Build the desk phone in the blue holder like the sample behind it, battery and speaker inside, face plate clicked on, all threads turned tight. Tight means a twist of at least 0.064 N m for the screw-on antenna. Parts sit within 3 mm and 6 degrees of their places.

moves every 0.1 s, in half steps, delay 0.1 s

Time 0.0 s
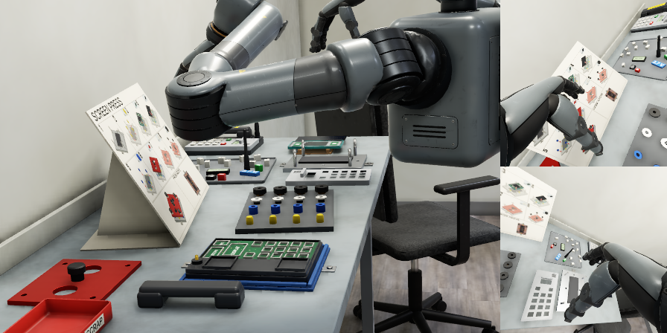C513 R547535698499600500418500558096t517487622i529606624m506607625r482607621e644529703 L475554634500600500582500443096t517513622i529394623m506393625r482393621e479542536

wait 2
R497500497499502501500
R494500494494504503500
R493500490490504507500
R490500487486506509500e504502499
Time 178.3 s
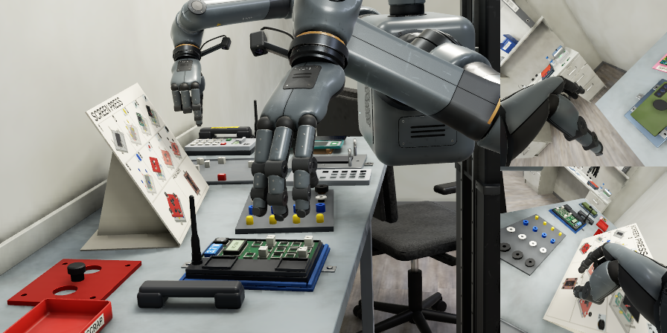C513 R462568678503600500486501401015t517525624i525568624m506544575r487540567e546510720 L509554449501600500540500592096t517513622i529394623m506393625r482393621e596554478

R457500623499530504500
R459500625499530504500e483502497
R460502623500530503500e473502496
R459504622500530503500e465508493
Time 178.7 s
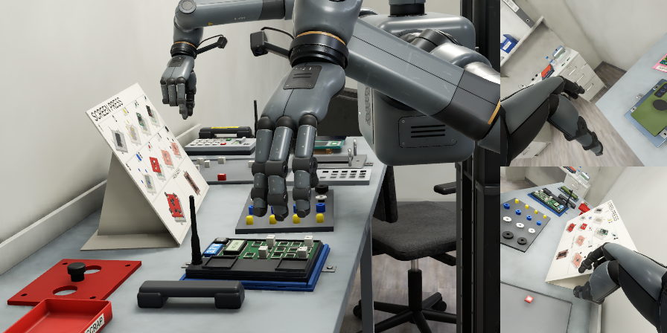C513 R453568705501600498463498407015t517525624i525568624m506544575r487540567e545511720 L509554449501600500540500592096t517513622i529394623m506393625r482393621e596555478

R460512618500530503500
R467526596500524503500
R475542571500518503500
R483552545500512503500
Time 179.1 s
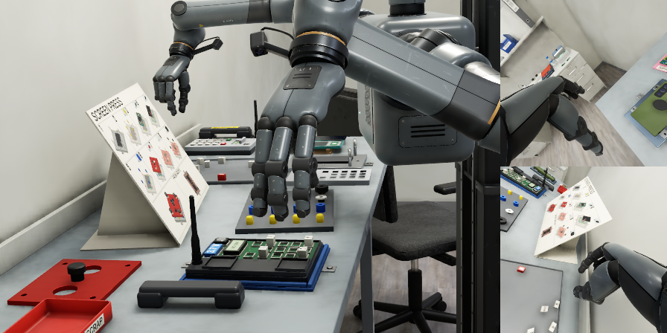C513 R445571729499600496445496417015t517525624i525568624m506544575r487540567e536514718 L509554449501600500540500592096t517513622i529394623m506393625r482393621e596554478

R490556527501506501500
R494558511501504501500
R497562506
R499564501
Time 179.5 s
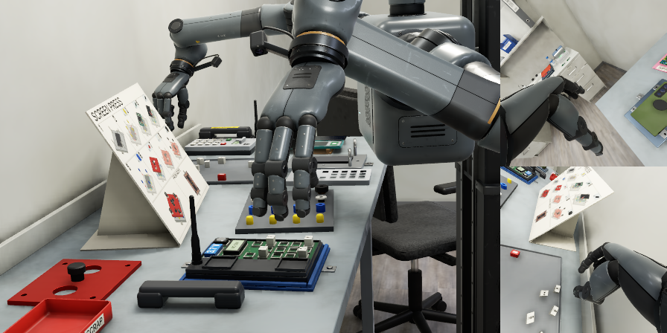C513 R443583736498600496440496420015t517525624i525568624m506544575r487540567e530520717 L509554449501600500540500592096t517513622i529394623m506393625r482393621e596554478

R500564500
R501558499
R501550499e499530501
R500530500
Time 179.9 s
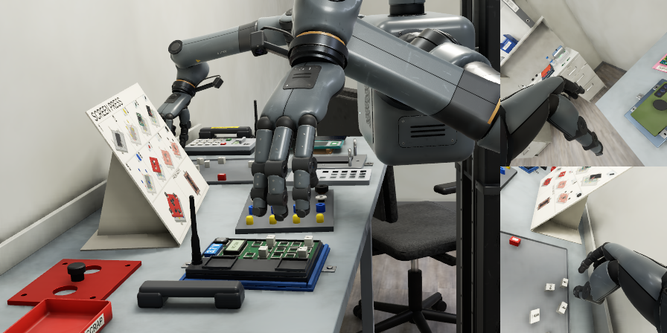C513 R443596737498600496439496421015t517525624i525568624m506544575r487540567e528525717 L509554449501600500540500592096t517513622i529394623m506393625r482393621e596554478

hold
hold
hold
hold
hold
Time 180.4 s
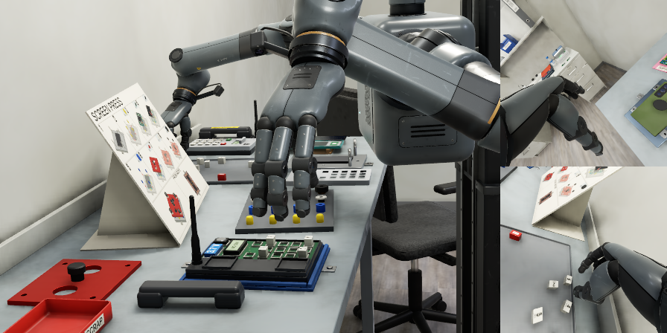C513 R443600737498600496439496421015t517525624i525568624m506544575r487540567e528528717 L509554449501600500540500592096t517513622i529394623m506393625r482393621e596554478

R506512491
R511526486
R510530487
R507526490
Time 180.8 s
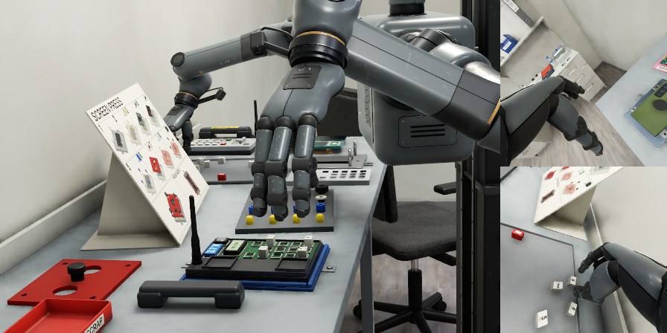C513 R444603735498600497439496421015t517525624i525568624m506544575r487540567e529528718 L509554449501600500540500592096t517513622i529394623m506393625r482393621e596554478

R503522494
R501520499
hold
R500504500
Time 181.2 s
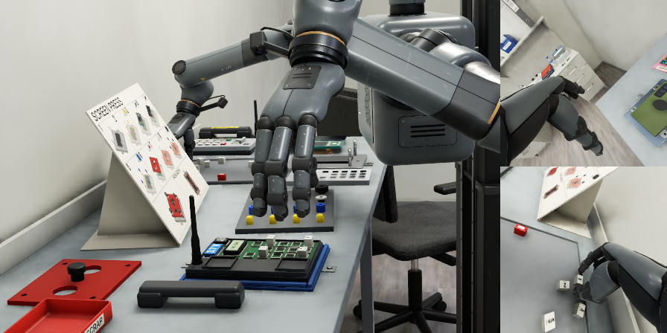C513 R445608734498600496439496421015t517525624i525568624m506544575r487540567e530530718 L509554449501600500540500592096t517513622i529394623m506393625r482393621e596554478

hold
Rt500506500i499497500
hold
Rt500506500i499497500
Rt500505500i499496500
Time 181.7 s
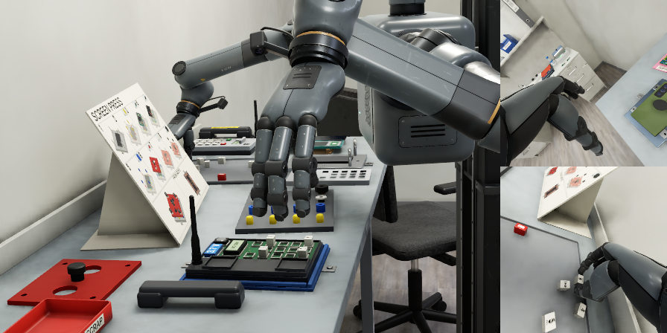C513 R445608734498600496439496421009t517529624i525566625m506544575r487540567e529530718 L509554449501600500540500592096t517513622i529394623m506393625r482393621e596554478

Rt500504500
Rt500504500i499496500
Rt500501500i500499500
Rt501503499i500497499m500500498r500500498
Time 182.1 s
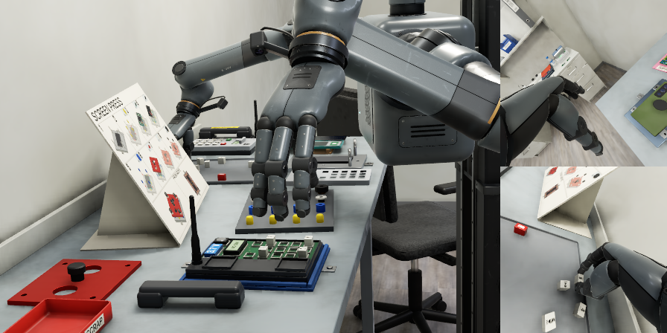C513 R445608734498600496439496421004t516533624i525563625m506544575r487540567e529530718 L509554449501600500540500592096t517513622i529394623m506393625r482393621e596554478

Rm500500497r500500497
Rt501505499i500495499
Rm500500497r500500497
Rm500500497
Rr500501498
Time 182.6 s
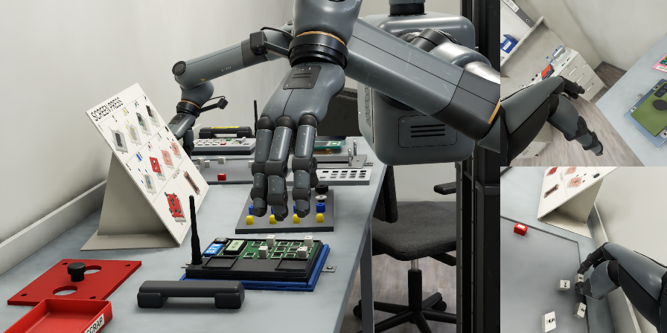C513 R445608734498600496439496421004t517533624i525563625m506544572r487540564e529530718 L509554449501600500540500592096t517513622i529394623m506393625r482393621e596554478

R500488500
R500470500
R500446500
R499424499
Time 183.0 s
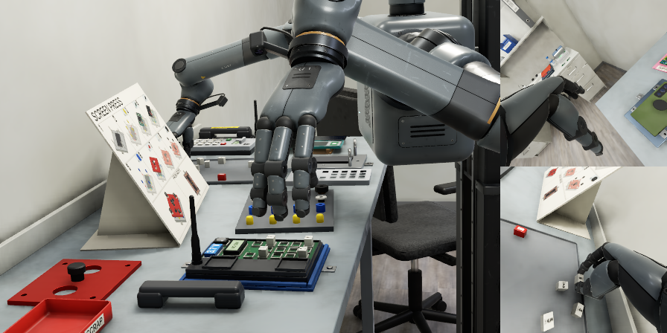C513 R445605734498600496439496421004t517533624i525563625m506544570r487541562e530529719 L509554449501600500540500592096t517513622i529394623m506393625r482393621e596554478

R501402496500496500500
R506386486500492500500
R514394463500480497500
R526422430501460496500
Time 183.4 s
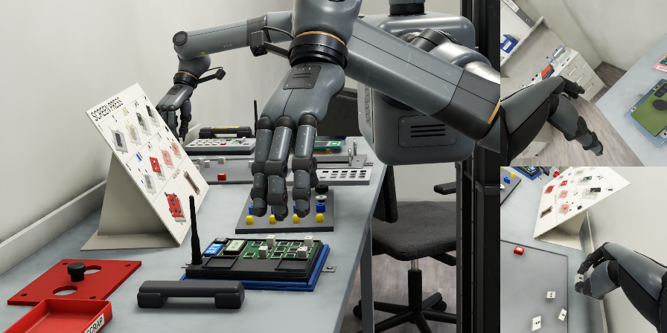C513 R445585733497600496442496419004t516533624i525563625m506544570r487541562e535521720 L509554449501600500540500592096t517513622i529394623m506393625r482393621e596554478

R536454404500446494500
R540480388500438494500e507484499
R544496384500434494500e501484496
R544502381501434496500e493490496
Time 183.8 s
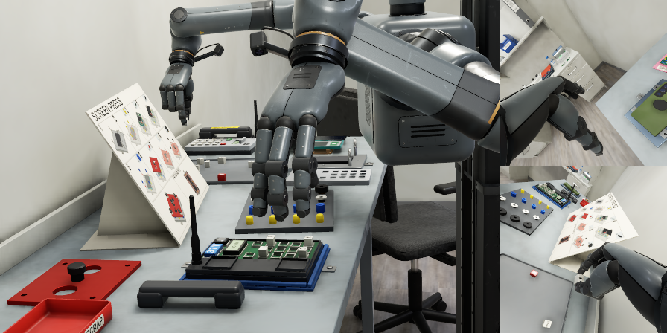C513 R452574714501600498473498404004t516533624i525563625m506544570r487541562e539517720 L509554449501600500540500592096t517513622i529394623m506393625r482393621e596554478

R544502381501434496500e487500496
R544502381503434494500e479502493
R544502381503434494500
R544500384503434497500
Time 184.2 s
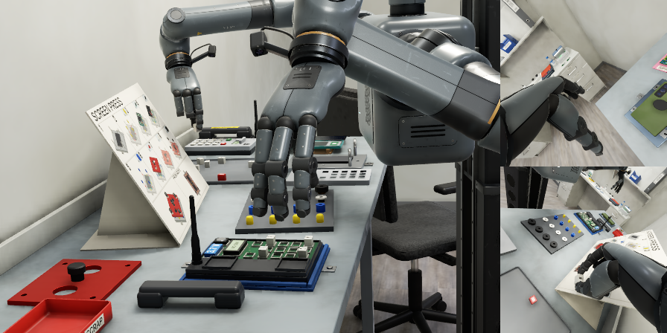C513 R462574689504600502522501402004t516533624i525563625m506544570r487541562e537515719 L509554449501600500540500592096t517513622i529394623m506393625r482393621e596554478

R546500382503434497500
R546500382503436497500
R544500384504436499500e443502472
R546500385503436500500
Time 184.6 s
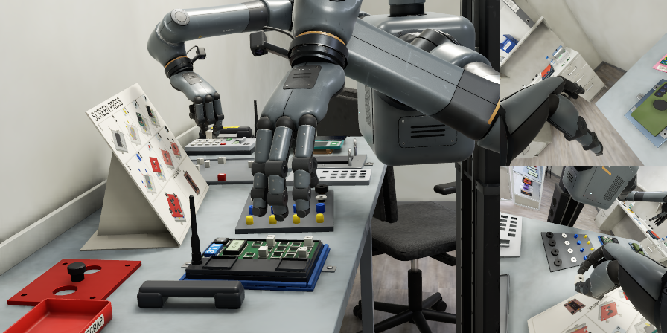C513 R471574664504600508565504424004t516533624i525563625m506544570r487541562e528517716 L509554449501600500540500592096t517513622i529394623m506393625r482393621e596554478

R546500385503436500500
R544500384503436500500
R546500385504436501500e419504429
R546500385503436503500e420500416
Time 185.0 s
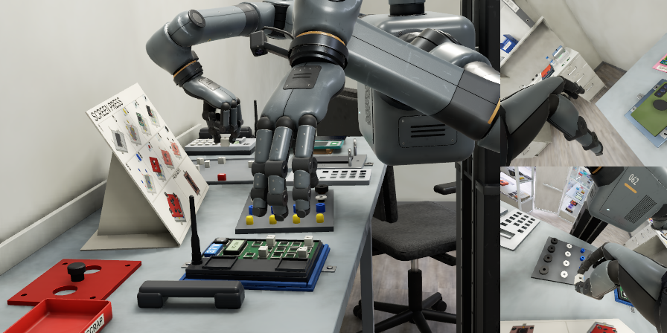C513 R481574639498599512593506463004t516533624i525563625m506544570r487541562e513518706 L509554449501600500540500592096t517513622i529394623m506393625r482393621e596554478

R546500385503434503500e423502404
R546500385503436503500e428504390
R544500387501436504500e438504380
R546498385501436504500e452488372
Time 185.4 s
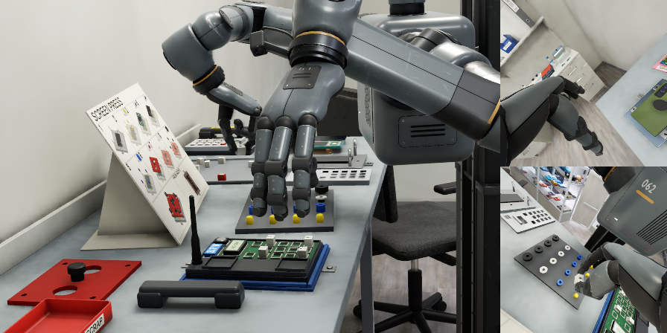C513 R491574614490599512599508511004t516533624i525563625m506544570r487541562e496518685 L509554449501600500540500592096t517513622i529394623m506393625r482393621e596554478

R547498386500436503500e469468360
R547500386501436504500e489450354
R543504391500438506500e503458360
R542510398499442504500e517462371
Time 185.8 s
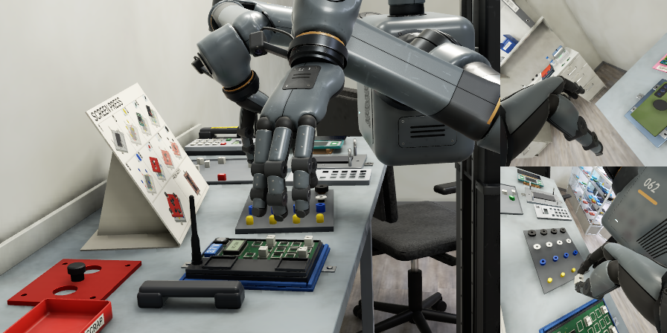C513 R500574590483598507582510556004t516533624i525563625m506544570r487541562e489513655 L509554449501600499540500592096t517513622i529394623m506393625r482393621e596554478

R536520415497450503500e522480392
R526532436497462503500e523486419
R518544453497472500500e522492438
R510552470497482500500e514506455
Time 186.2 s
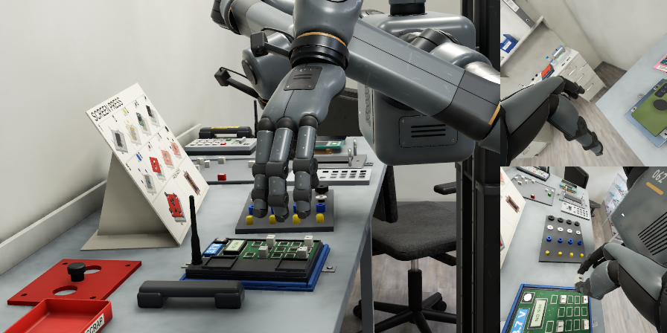C513 R508578571478598500556512582004t516533624i525563625m506544570r487541562e493507631 L509554449501600500540500592096t517513622i529394623m506393625r482393621e596554478

R507558484499490501500
R504560493499496501500
R503560497497498500500
R500554500
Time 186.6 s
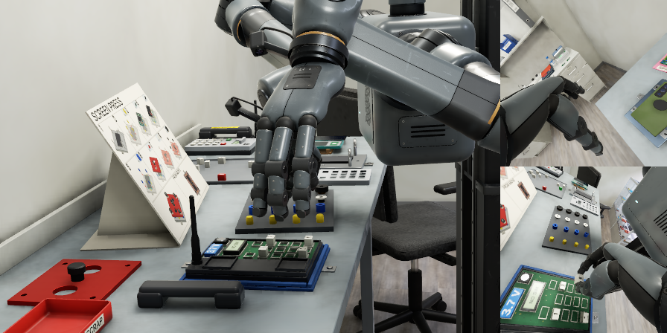C513 R510590566478598498548513587004t516533624i525563625m506544570r487541562e495511623 L509554449501600500540500592096t517513622i529394623m506393625r482393621e596554478

R501540501
Re501502496
R501504501500500500500
hold
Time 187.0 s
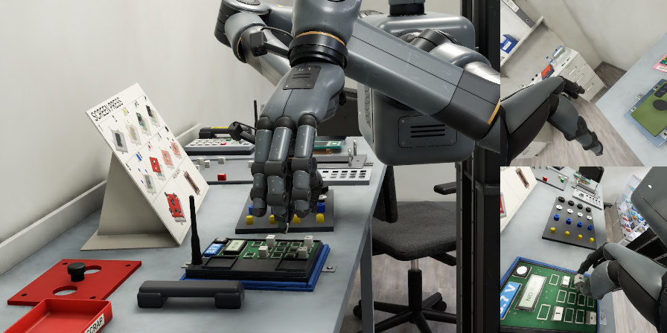C513 R510599566478598497548514587004t516533624i525563625m506544570r487541562e495515622 L509554449501600500540500592096t517513622i529394623m506393625r482393621e596554478

hold
hold
R497510497499502501500
R496520496497506503500
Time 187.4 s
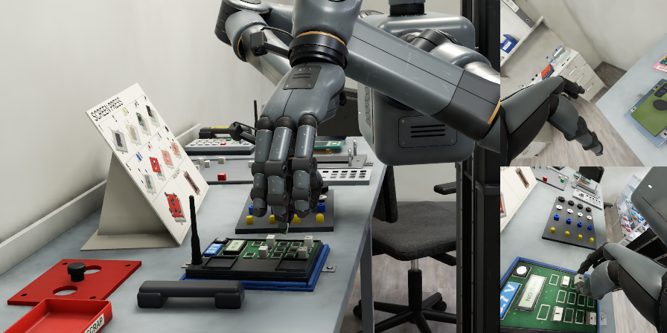C513 R510599566478597497548514587004t516533624i525563625m506544570r487541562e495515622 L509554449501600500540500592096t517513622i529394623m506393625r482393621e596554478

R499520496
R501516499499502501500
R501512501
R503508503
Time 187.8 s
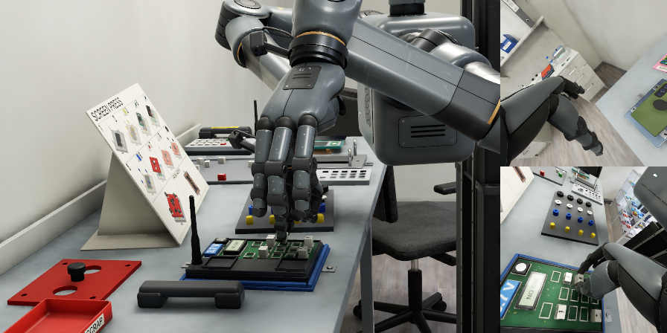C513 R509603565476597496550515585004t516533624i525563625m506544570r487541562e495517621 L509554449501600500540500592096t517513622i529394623m506393625r482393621e596554478

R503504503
R503504503
hold
R503502503
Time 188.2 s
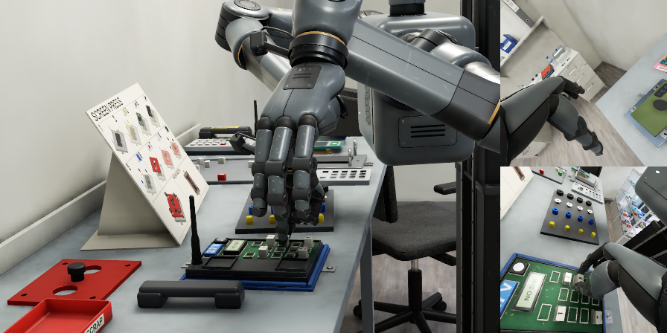C513 R510604565476597496550515585004t516533624i525563625m506544570r487541562e495517621 L509554449501600500540500592096t517513622i529394623m506393625r482393621e596554478

hold
R501500501t500504499i500497499m500500499
Rt500501500i500499500m500500499
Rt500499500i500501500m500500501
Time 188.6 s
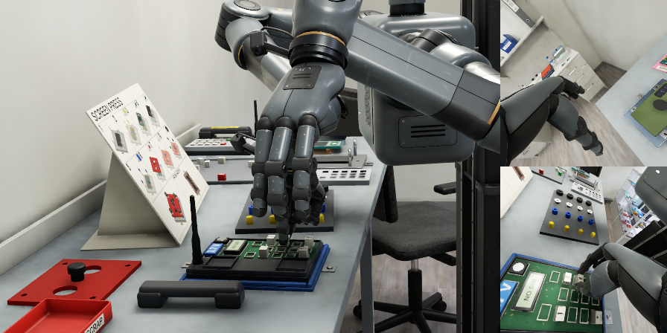C513 R510604566476597496550515585004t516533624i525562625m506544569r487541562e495517621 L509554449501600500540500592096t517513622i529394623m506393625r482393621e596554478

Ri500502500m500500501
Rt500498500i500502500
Rt500498500i500503500
Rt500494500i500505500r500500501
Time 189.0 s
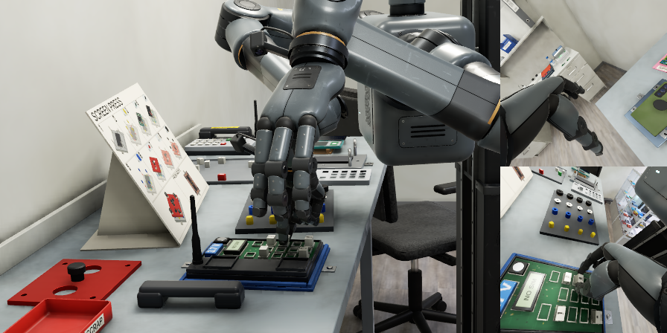C513 R510604565476597496550515585007t516531624i525565625m506544570r487541562e495518621 L509554449501600500540500592096t517513622i529394623m506393625r482393621e596554478

Ri500502500m500500503r500499503
Rm500500504r500499504
Rt501499500
Rm500500502r500500502
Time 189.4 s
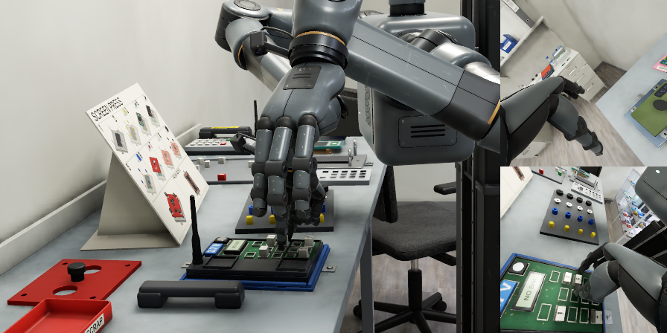C513 R510604566476597496550515585013t516526624i525567625m506543573r487540565e495518621 L509554449501600500540500592096t517513622i529394623m506393625r482393621e596554478

hold
Rm500500501r500500501
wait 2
R504486501
R506470503t500499500i500501500
R503450503e502468513
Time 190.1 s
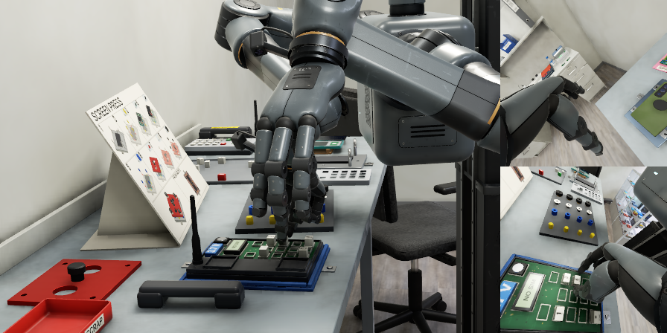C513 R511602566476597496550516585013t517526624i525567625m506543575r487540566e495517621 L509554449501600500540500592096t517513622i529394623m506393625r482393621e596554478

R499434510500504500500
R488434544500516497500
R474446586500530494500e480466598
R463468615501538493500e480474623
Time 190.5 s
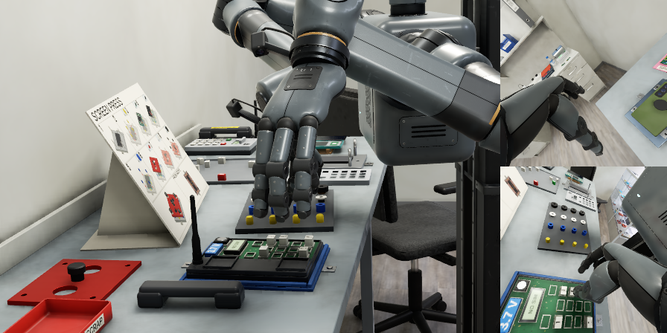C513 R509589572477597498557515581014t517525624i525568625m506543575r487540566e493510628 L510554448501600500540500592096t517513622i529394623m506393625r482393621e596554478

R463488626503542491500e488484632
R463498629503544491500e500492637
R463502629501544493500e515492641
R461502630500546492500e529496638
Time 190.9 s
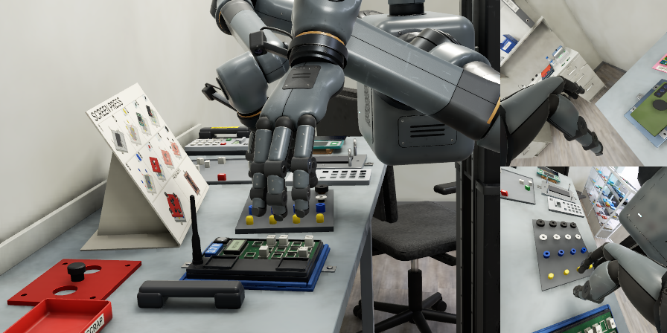C513 R501586598483598504579512560014t517525624i525568625m506543575r487540566e491506656 L509554449501600500540500592096t517513622i529394623m506393625r482393621e596554478

R463500629500546492500e542500634
R463500629500544492500e553504623
R461502630499544493500e565506614
R460502629499544493500e570506603
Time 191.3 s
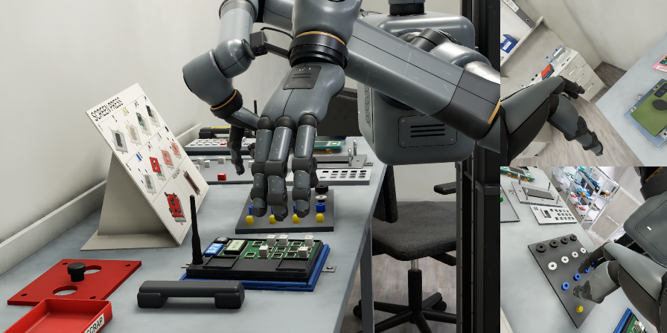C513 R493586626490599507595507531014t517525624i525568625m506543575r487540566e500505685 L509554449501600500540500592096t517513622i529394623m506393625r482393621e596554478

R461500628499544493500e571508587
R461502628497542494500e571510573
R461502628497542494500e567510560
R461500628497542494500e560510548
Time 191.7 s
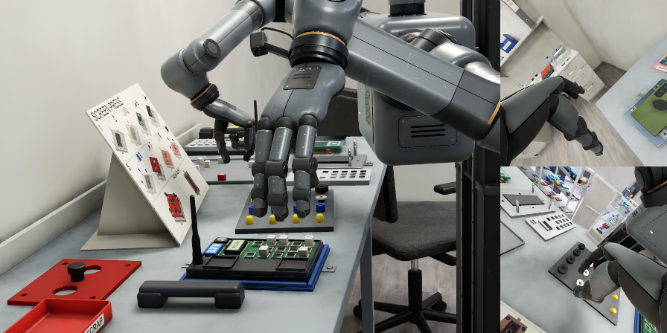C513 R485587653497600506600503499014t517525624i525568625m506543575r487540566e515507704 L509554449501600500540500592096t517513622i529394623m506393625r482393621e596554478

R461500628497542494500e550508535
R460502629496544496500
R461502628497544497500
R464512619497540497500
